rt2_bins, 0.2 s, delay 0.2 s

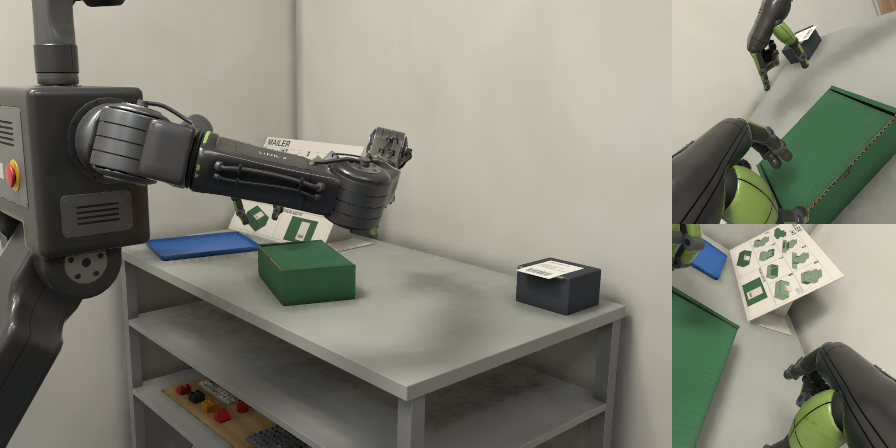R 610 -84 149, 16 16 -97, 54 81 22, 55, tips 15 -1 125, 16 93 127, 6 44 74, -10 40 66, -21 39 59. L 460 101 151, 14 -9 -99, -78 60 -17, 48, tips 15 -16 124, 23 -78 125, 6 -78 125, -10 -41 66, -22 -39 59. Base. Camera -367 -1146 442, 63 75 -20, 77 -64 0

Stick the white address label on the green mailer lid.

0 136 96 131 133 121 103 131 128 132 128 128 127 128 128 128 128 128 128 128 128 128 128 142 125 126 131 131 99 188 129 117 126 128 133 127 128 132 126 128 128 126 129 128 126 128 128 128
